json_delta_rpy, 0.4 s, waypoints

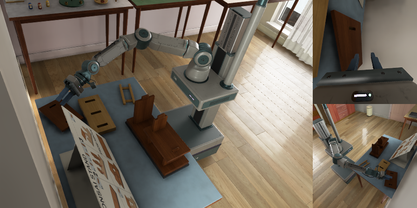R 909 41 75, 80 46 -38, 33 19 92, 36. Base. Camera 1016 956 939, -42 -59 -69, -87 47 14

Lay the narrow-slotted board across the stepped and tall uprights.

{"arm": {"position": {"x": -48.0, "y": -65.1, "z": 14.7}, "rotation": {"roll": 6.1, "pitch": -9.5, "yaw": -11.7}}}
